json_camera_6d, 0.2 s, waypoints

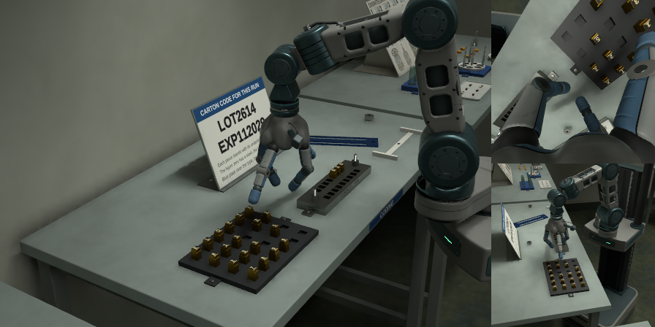R 84 39 1384, 2 90 43, -84 -22 50, 22, tips 0 -20 157, 123 0 138, 0 20 157, -124 0 138. Base. Camera 1604, -3 -91 -42
{"arm": {"position": [0.084, 0.039, 1.384], "rotation": [-0.547, 0.372, -0.750, -0.836, -0.218, 0.503], "gripper": 0.022, "thumb": [0.000, -0.020, 0.157], "index": [0.123, 0.000, 0.138], "middle": [0.000, 0.020, 0.157], "ring": [-0.124, 0.000, 0.138]}, "base": [0.000, 0.000, 0.000]}

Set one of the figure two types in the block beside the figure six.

{"arm": {"position": [0.051, 0.063, 1.355], "rotation": [-0.548, 0.361, -0.755, -0.836, -0.215, 0.504], "gripper": 0.022, "thumb": [0.000, -0.020, 0.157], "index": [0.124, 0.000, 0.138], "middle": [0.000, 0.020, 0.157], "ring": [-0.123, 0.000, 0.139]}, "base": [0.000, 0.000, 0.001]}
